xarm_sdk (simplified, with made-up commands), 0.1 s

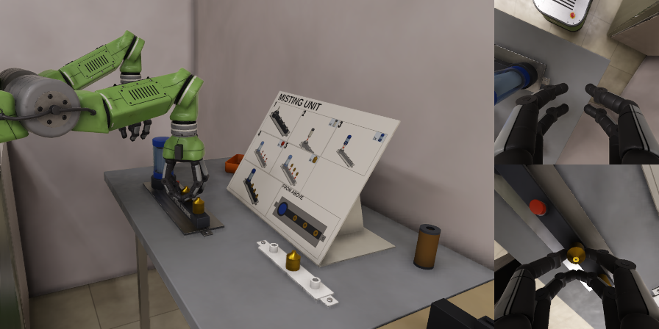R 509 -39 53, 0 0 -100, 81 -58 0, 20, tips 17 -18 145, 18 18 145, -18 3 143, -18 -6 143. L 472 302 130, 0 0 -100, -36 93 0, 25, tips 19 20 146, 18 -21 147, -18 -20 147, -18 20 146. Base. Camera 203 -899 418, 46 84 -30, 88 -47 4
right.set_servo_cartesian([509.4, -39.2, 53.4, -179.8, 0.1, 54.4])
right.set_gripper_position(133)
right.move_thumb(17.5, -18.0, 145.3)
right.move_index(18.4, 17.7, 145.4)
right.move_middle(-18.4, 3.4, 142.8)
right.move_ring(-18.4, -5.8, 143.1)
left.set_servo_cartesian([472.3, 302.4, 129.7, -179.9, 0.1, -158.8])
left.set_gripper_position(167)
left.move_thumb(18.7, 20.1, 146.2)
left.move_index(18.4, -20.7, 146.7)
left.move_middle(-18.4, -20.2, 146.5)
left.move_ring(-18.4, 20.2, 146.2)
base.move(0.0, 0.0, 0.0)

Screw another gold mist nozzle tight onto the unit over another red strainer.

right.set_servo_cartesian([507.6, -38.0, 54.8, -179.9, -0.1, 45.8])
right.set_gripper_position(31)
right.move_thumb(18.4, 12.9, 128.2)
right.move_index(18.4, -25.6, 117.0)
right.move_middle(-18.4, -31.7, 115.5)
right.move_ring(-18.4, 29.2, 117.1)
left.set_servo_cartesian([471.9, 302.2, 129.9, -179.9, 0.1, -158.8])
left.set_gripper_position(168)
left.move_thumb(18.7, 20.2, 146.2)
left.move_index(18.4, -19.8, 146.7)
left.move_middle(-18.4, -19.9, 146.6)
left.move_ring(-18.4, 19.4, 146.6)
